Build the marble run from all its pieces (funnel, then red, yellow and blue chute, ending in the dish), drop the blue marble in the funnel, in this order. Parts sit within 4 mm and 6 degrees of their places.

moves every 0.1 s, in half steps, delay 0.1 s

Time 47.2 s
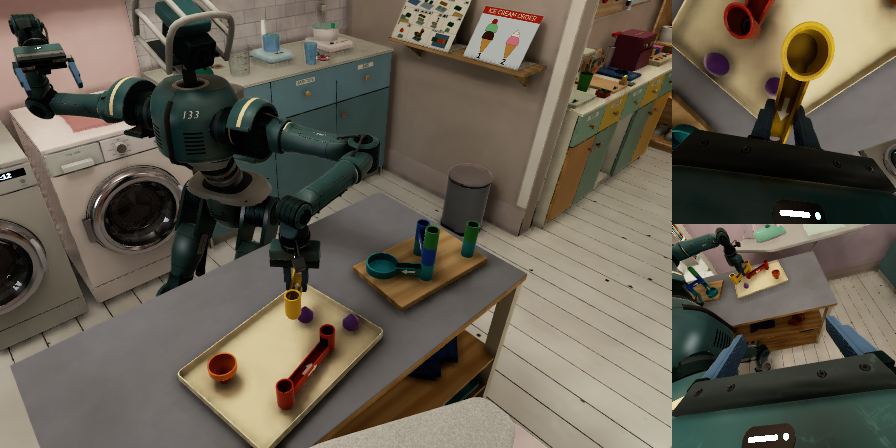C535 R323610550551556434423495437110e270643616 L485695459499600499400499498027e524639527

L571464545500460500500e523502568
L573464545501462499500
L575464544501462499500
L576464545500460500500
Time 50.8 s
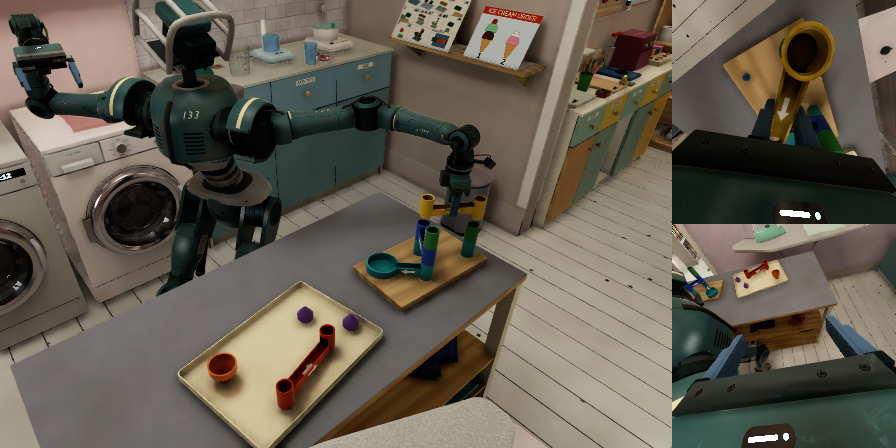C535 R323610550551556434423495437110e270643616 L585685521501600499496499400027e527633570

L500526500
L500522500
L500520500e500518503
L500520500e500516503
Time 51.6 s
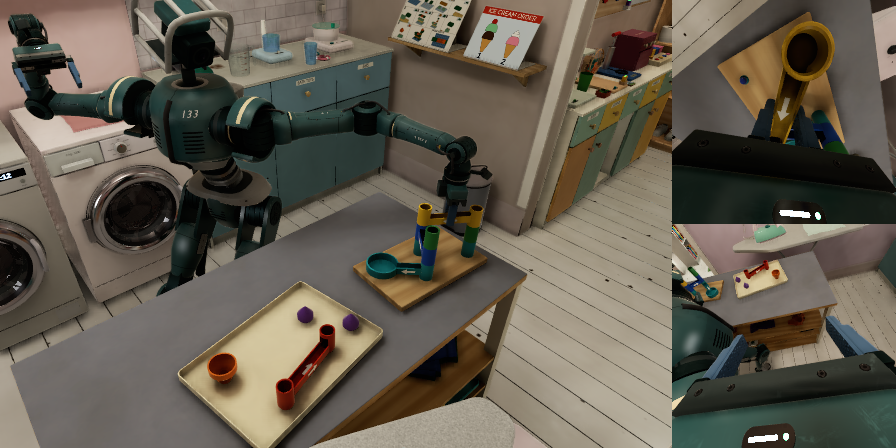C535 R322610550551555434423496437110e270643616 L584691522500600499496499400027e527636570

hold
hold
hold
L501518499500500500500
L500504500
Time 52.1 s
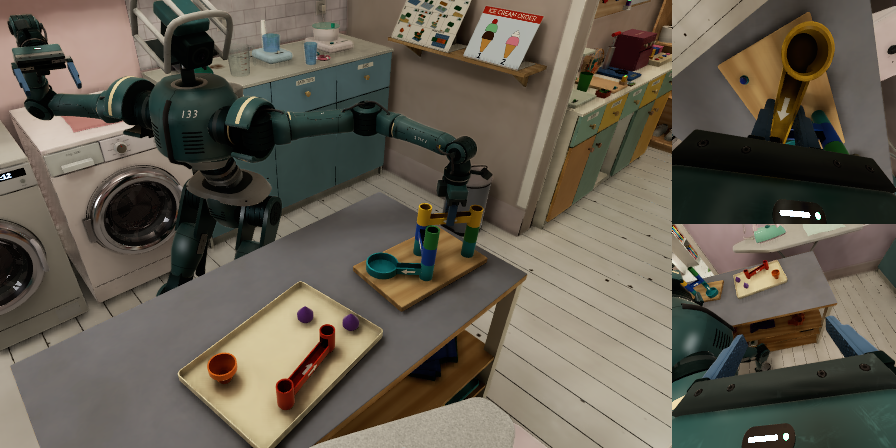C535 R322610550551555434423496437110e270644616 L584691522500600499496499400027e527636570

L500500500
L500500500500500500523
hold
hold
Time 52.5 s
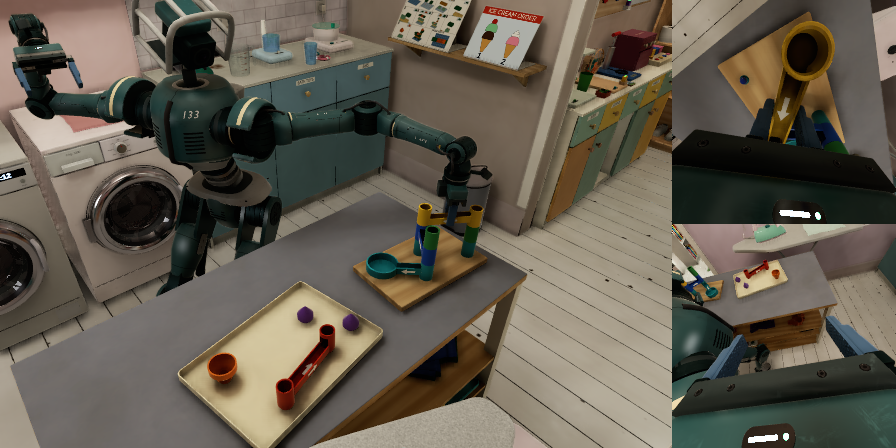C535 R323610550551556434423495437110e270643616 L584691522500600499496499400038e527635571

hold
hold
hold
L500496500
L499478499
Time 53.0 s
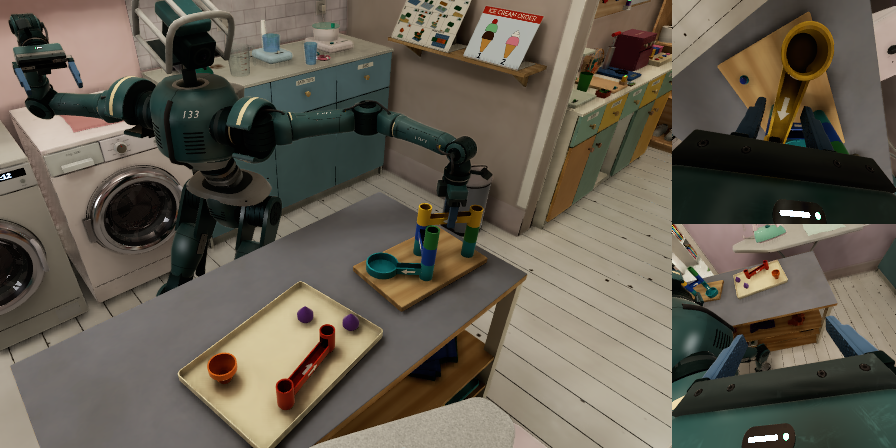C535 R323610550551556434423495437110e270643616 L584691522500600499496499400050e527635571

L493456496500500500512
L482436487500502500500
L469428477500506497500e496474507
L455436466500516494500
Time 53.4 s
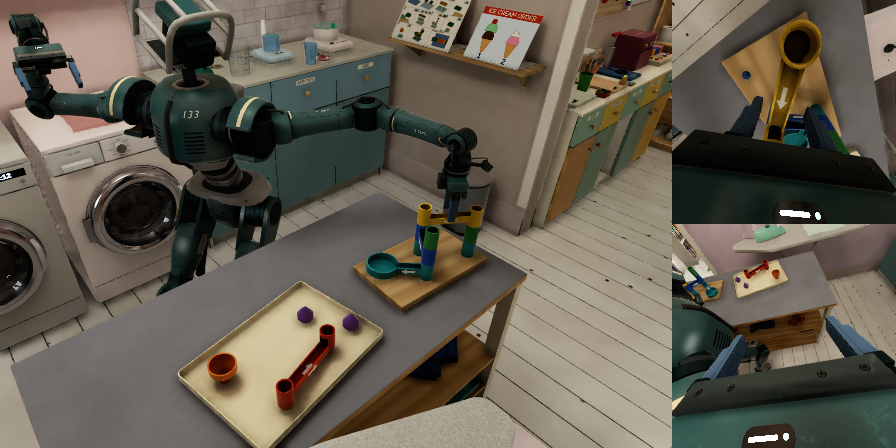C535 R323610550551556434423495437110e270643616 L582681520501600499495499400062e526630572

L443452460499526493500
L439470459499532493500
L438486460497534492500
L438500460497536492500
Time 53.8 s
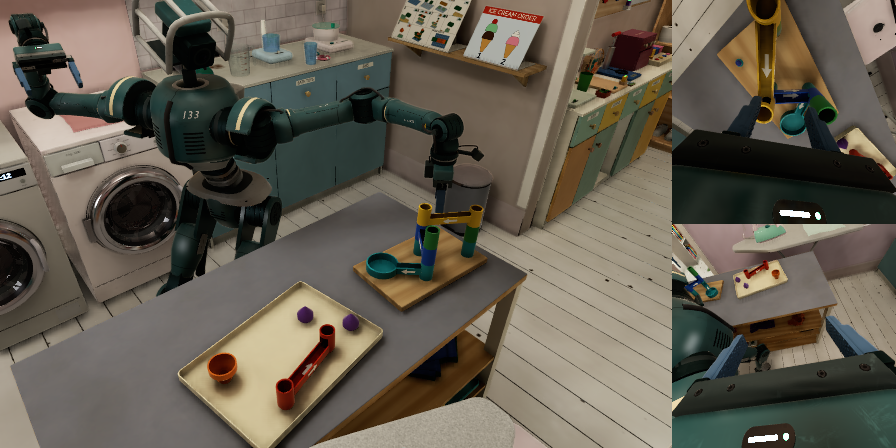C535 R323610550551556434423495437110e270643616 L570672512506600498476499403062e525627575

L438506460496536490500e497510514
L435512460496536490500e499516513
L432518460493536490500
L432522460493536490500
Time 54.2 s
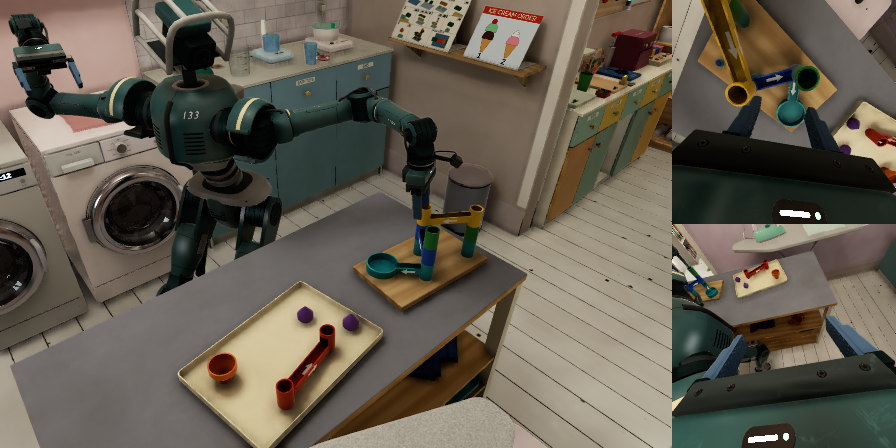C535 R323610550551556434423495437110e270643616 L557673504513599493452500412062e524629578

L432526460493536490500
L431528459492534492500
L429528458490534490500
L428530459489534492500e503518497
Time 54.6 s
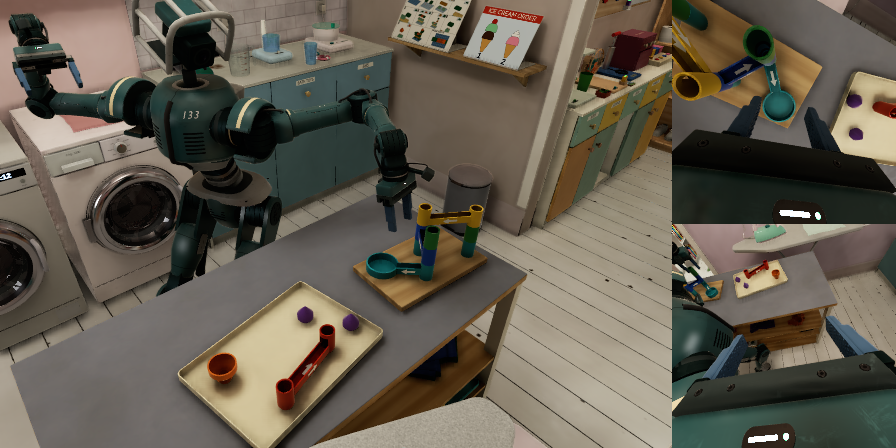C535 R323610550551556434423495437110e270643616 L543679495517597483432500427062e524631579

L427530457489534492500e504520493
L425532456489534492500
L422532456486534491500
L419532453484534493500
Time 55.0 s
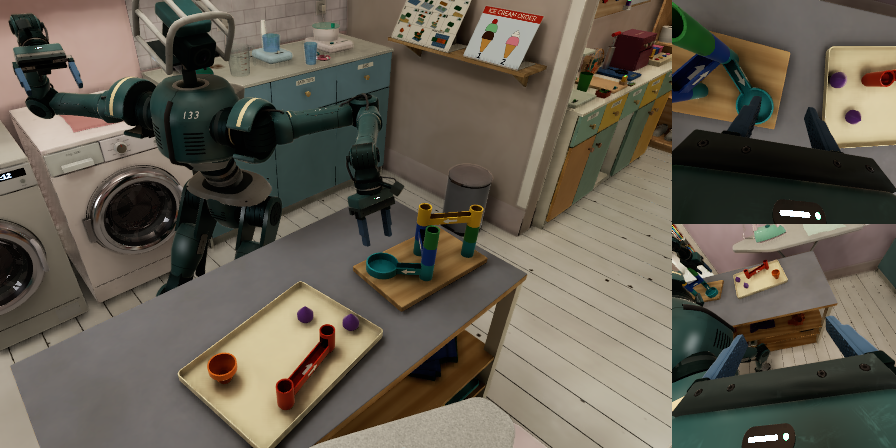C535 R323610550551556434423495437110e270643617 L527685486519594471416500446062e525634577

L417530453484534493500e509514472
L414530450483534494500e510516467
L412528449480532494500e509514460
Re500502497 L410528449480532494500e509512452
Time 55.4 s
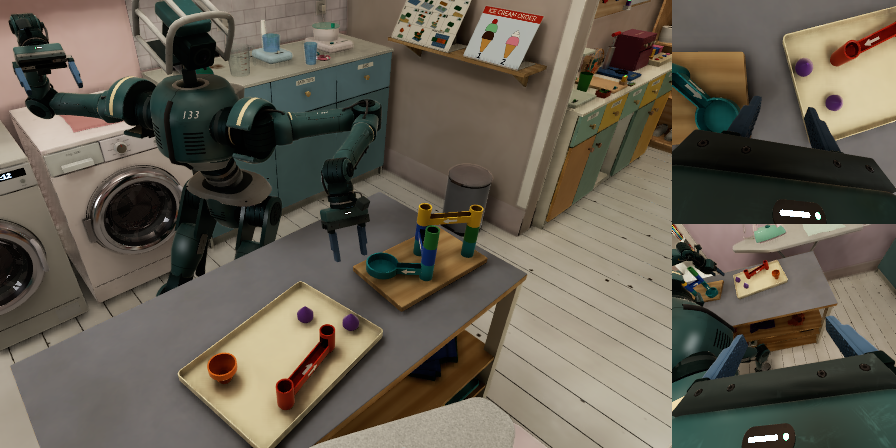C535 R323610550551556434423495437110e270643616 L510692476514589456405499468062e527636570

L410524449482528496500e510512442
L417520453486522497500e509512438
L429516460490514499500
L446512472494508500500
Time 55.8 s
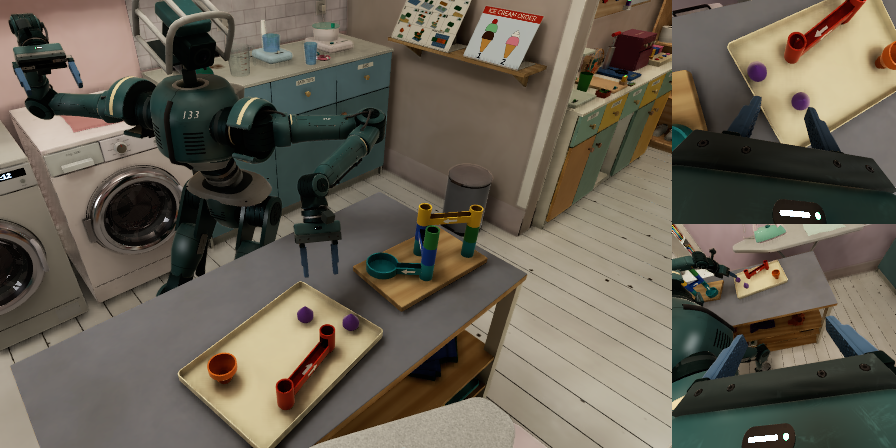C535 R323610550551556434423495437110e270643616 L492696466508582444401500486062e529639557

L463508480
L482504490
hold
hold
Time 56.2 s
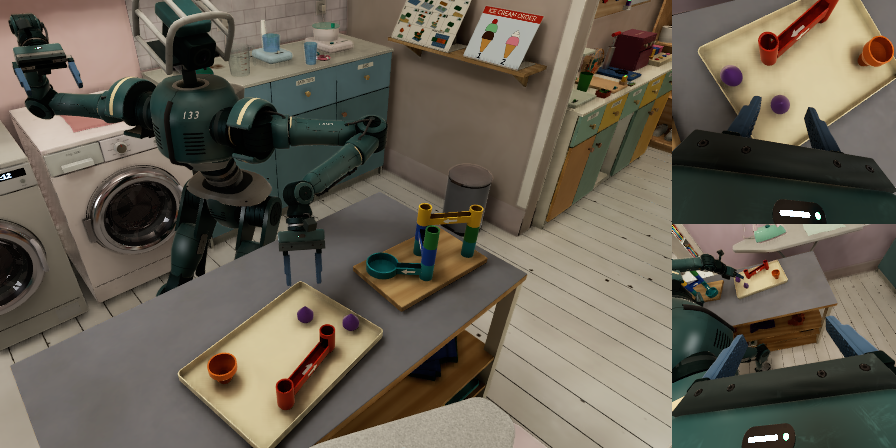C535 R323610550551556434423495437110e270643616 L485698462507581442401500488062e529639551

hold
hold
L501524496
L501548490500502500500
L501568484
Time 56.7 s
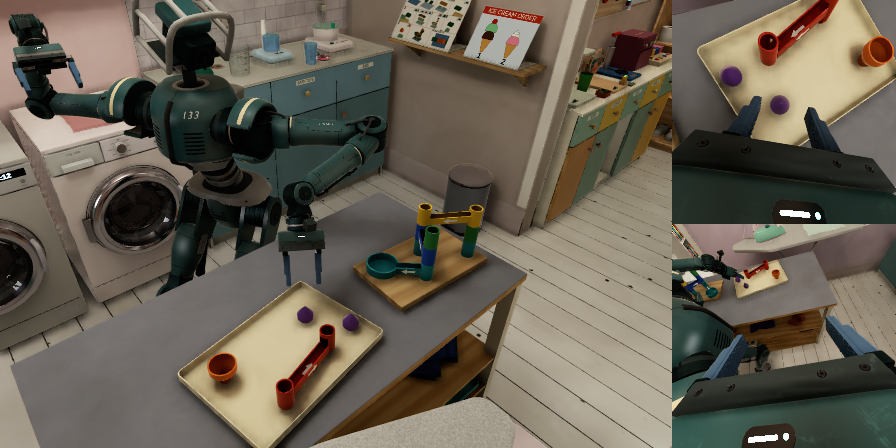C535 R323610550551556434423495437110e270643616 L485701462507581442401500488062e529639549

L501572482
L503570483
L501560484
L501544490
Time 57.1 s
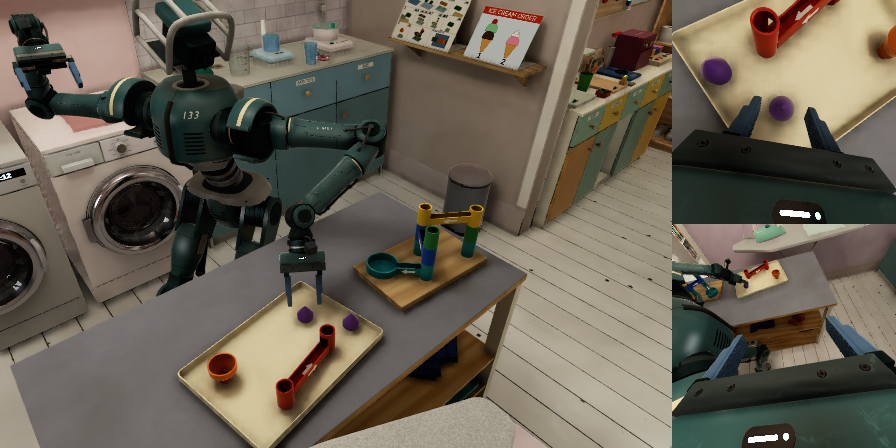C535 R323610550551556434423495437110e270643616 L486715458506581442401500489062e527640540

L501530493500500500460
L501518496500500500460
L500508497500500500460
L499502499500500500460
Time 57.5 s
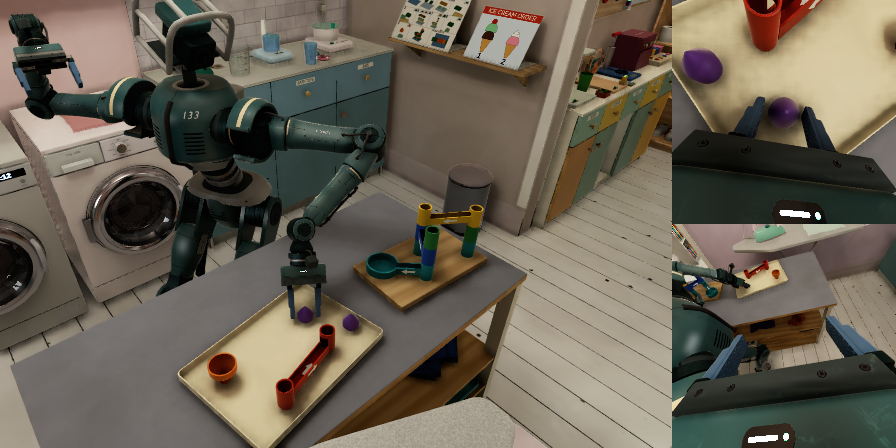C535 R323610550551556434423495437110e270643616 L486721457506581442401499489044e527640537

L500500500500500500460
hold
hold
L503480503
